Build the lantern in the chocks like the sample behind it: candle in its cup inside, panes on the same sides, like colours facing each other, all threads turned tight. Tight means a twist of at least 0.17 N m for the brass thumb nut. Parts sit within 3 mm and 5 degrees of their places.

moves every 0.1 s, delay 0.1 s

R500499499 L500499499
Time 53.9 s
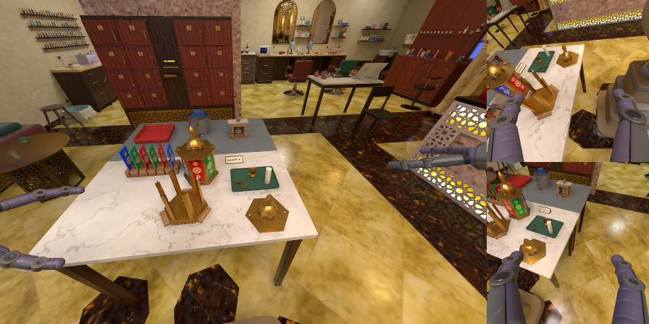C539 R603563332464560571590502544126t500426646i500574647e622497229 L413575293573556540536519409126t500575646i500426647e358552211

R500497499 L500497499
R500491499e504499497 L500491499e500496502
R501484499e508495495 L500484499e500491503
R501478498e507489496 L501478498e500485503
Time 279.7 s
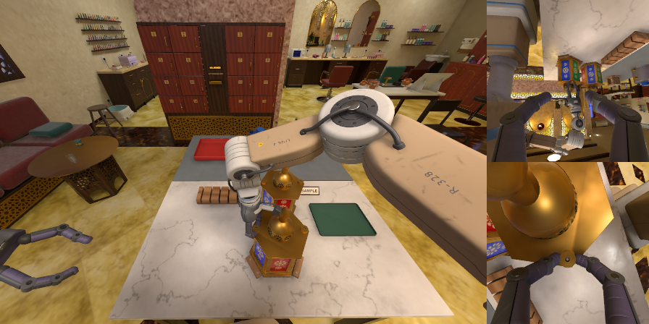C539 R509630321515599495450503413017t500483645i500516645e544534310 L408598287579557522473500596049t500533646i500468647e358545215

R502498498507545504500e516504505
R502498498505535502500e506495501
R501498498503520501500
R501498498501507500500
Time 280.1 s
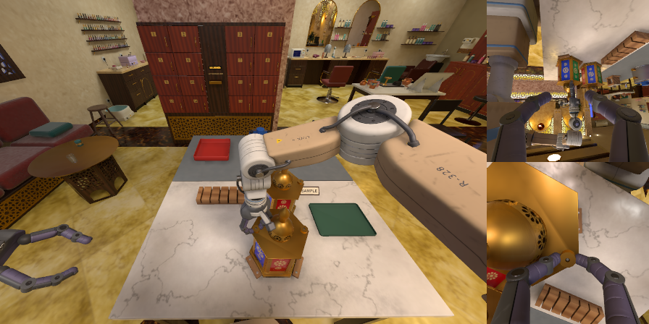C539 R509630321506600499407505463017t500483645i500516645e552535312 L408599287579557522473500596049t500533646i500468647e358545214

hold
hold
R501498499500505500500t500526487i500465480
R501499498501512500500
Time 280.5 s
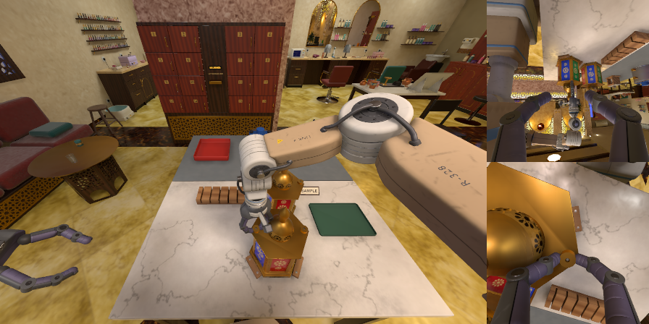C539 R509630321505600500405505470017t500483645i500516645e553535312 L408599287579557522473500596049t500533646i500468647e358545214

R501499498501518500500
R501498498501522500500e497498499
R501499498502524500500
R502499498502524500500e496501499
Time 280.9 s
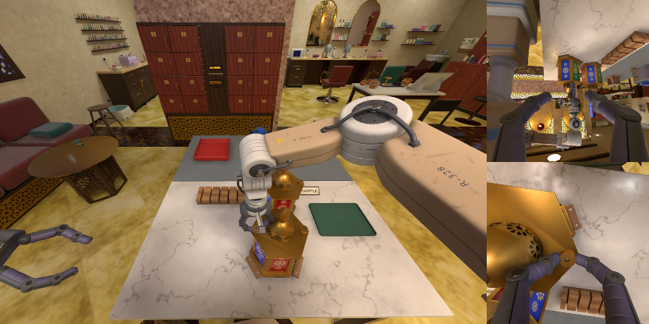C539 R509630321505600500400505494017t500483645i500516645e553535312 L408599287579557522473500596049t500533646i500468647e358545214

R502499498501525500500
R501499498501525500500e499500500
R501499498502525500500e497497499
R501498498502524500500
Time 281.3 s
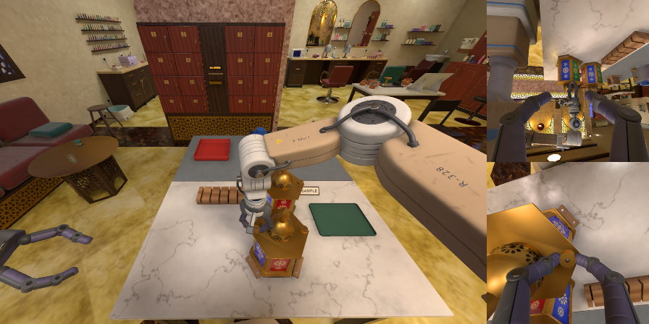C539 R509630321506600500405506531017t500483645i500516645e552536313 L408599287579557522473500596049t500533646i500468647e358545215

R501498498501525500500
R501499498501525500500
R501499498501522500500
R501498498501518500500e497498499
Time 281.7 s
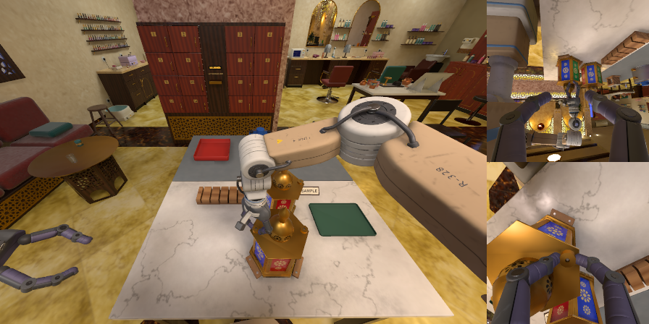C539 R509630321506600500422505563017t500483645i500516645e553537313 L408599287579557522473500596049t500533646i500468647e358545214

R501498498501511500500
hold
hold
Rt500520491i500473487
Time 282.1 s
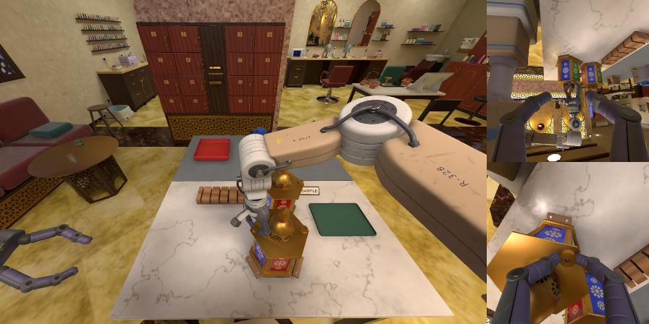C539 R509630321506600500434504575017t500483645i500516645e553536313 L408599287579557522473500596049t500533646i500468647e358545214

R501497499t500507498i500490497
R501494499t500499500i500501500
R501490499t500497500i500503500
R501485499t500495499i500504499
R502479499t500490500i500511500e500482497
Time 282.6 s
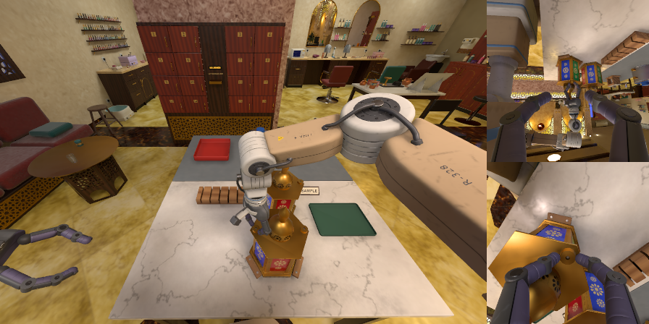C539 R509627321506600500434504575022t500480646i500519646e553535313 L408599287579557522473500596049t500533646i500468647e358545215

R503471499i500509500e501474495
R506462499499501501500i500507501e507470494
R515453498497504503500e522464493
R525448498495507506500e538465492
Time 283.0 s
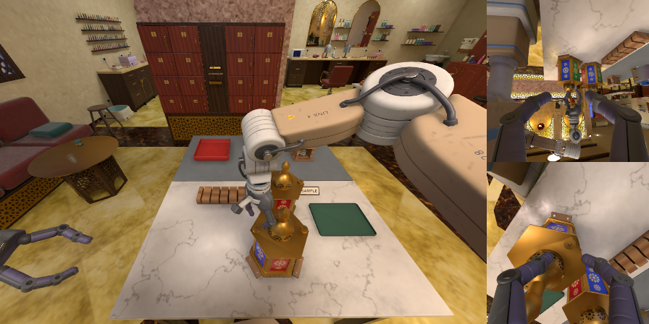C539 R511614321504600499436503576041t500471646i500528646e556525311 L408599287579557522473500596049t500533646i500468647e358545215

R535453498493509509500e555475492
R544463498492512512500e568490491
R554478497491515515500e581506486
R562491497490517518500e590520476
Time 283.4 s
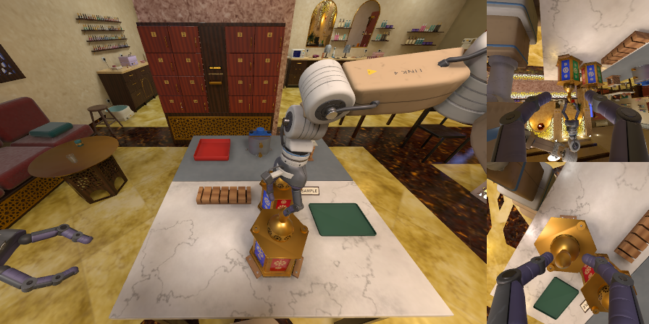C539 R526595321488599490448502585042t500470646i500529647e580514307 L408599288579557522473500596049t500533646i500468647e358545215

R567500496491518520500e590531464
R567505495493519520500e581535452
R566506495494519520500
R566507495495519521500
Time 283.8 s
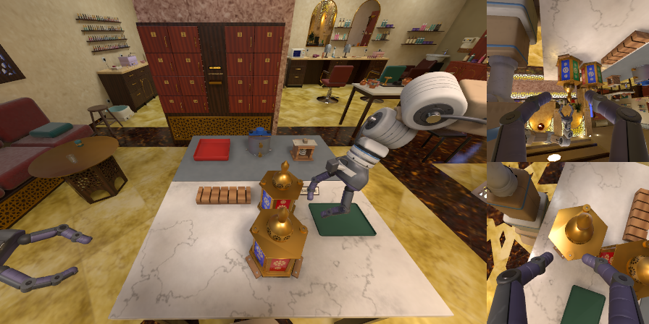C539 R553596320456589487473501596042t500470646i500529647e618525292 L407598287579557522473500596049t500533646i500468647e357545215

R566507495497519521500
R564507494499519520500
R557507495500517518500
R547506496501514515500
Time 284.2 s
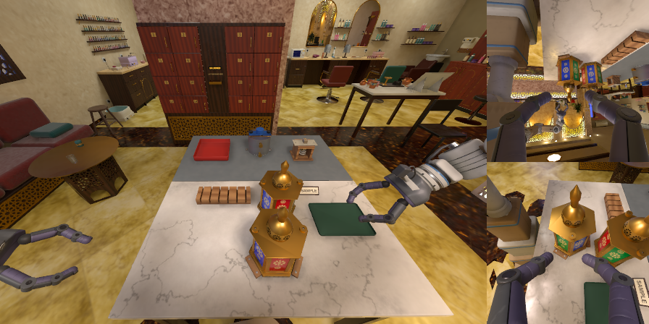C539 R580598319428569501501500600042t500470646i500529647e637542265 L407598288579557522473500596049t500533646i500468647e357545215

R533503497501510510500
R520501498501506506500
R510500499501503503500
hold
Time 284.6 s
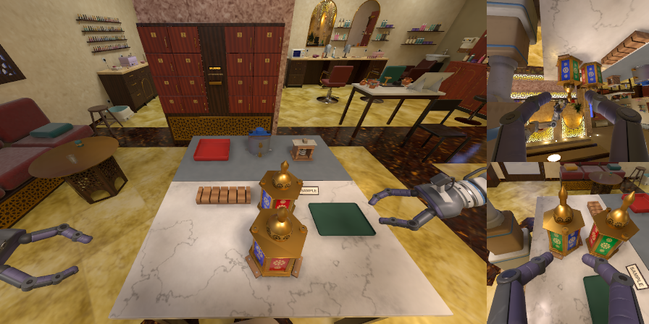C539 R593600318419557512515500599042t500470646i500529647e640547255 L407598288579557522473500596049t500533646i500468647e357546216

R500499499
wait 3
R498498499
hold
hold
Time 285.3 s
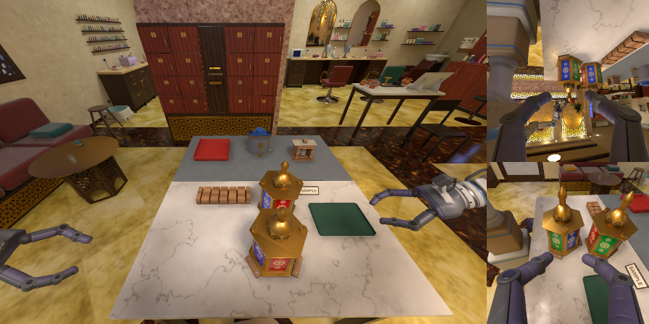C539 R593600318419557512515500599042t500470646i500529647e640548255 L407598288579557522473500596049t500533646i500468647e357545216

hold
hold
hold
hold
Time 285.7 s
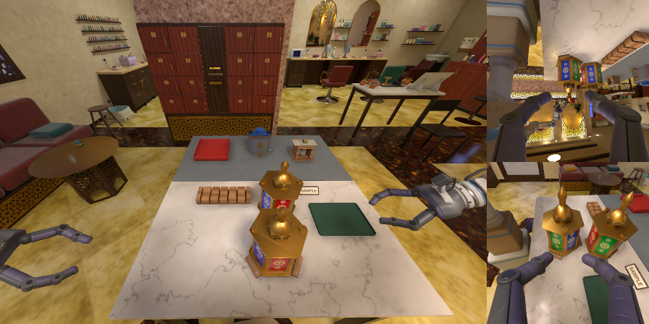C539 R593600318419557512515500599042t500470646i500529647e640548255 L407598288579557522473500596049t500533646i500468647e357545216

hold
hold
hold
hold
